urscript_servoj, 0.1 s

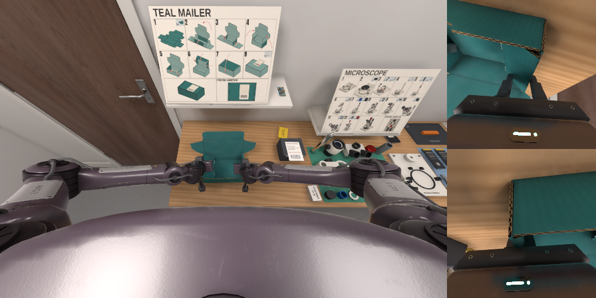R joints 44 37 -100 94 -8 -55 104, 451 -105 22, 55 0 -83, -1 100 0, 9. L joints 45 43 -100 104 -3 -54 107, 445 93 68, 58 -11 -80, -3 99 -16, 37. Torso joints 858. Base. Head 0 60. Camera 118 1 773, 50 0 -87, 0 -100 0
servoj([0.7723, 0.6500, -1.7491, 1.6454, -0.1337, -0.9673, 1.8121]) # right
rq_move(233) # right
servoj([0.7917, 0.7584, -1.7391, 1.8216, -0.0538, -0.9373, 1.8589]) # left
rq_move(169) # left
set_torso([0.858])
set_base([0.000, 0.000, 0.0000])
set_head([-0.0017, 1.0461])

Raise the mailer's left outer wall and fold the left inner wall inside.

servoj([0.7839, 0.6363, -1.8032, 1.6219, -0.0492, -0.9566, 1.7895]) # right
rq_move(235) # right
servoj([0.7775, 0.6875, -1.7186, 1.7680, -0.1304, -1.0419, 1.8405]) # left
rq_move(182) # left
set_torso([0.857])
set_base([0.000, 0.000, 0.0001])
set_head([-0.0031, 1.0459])
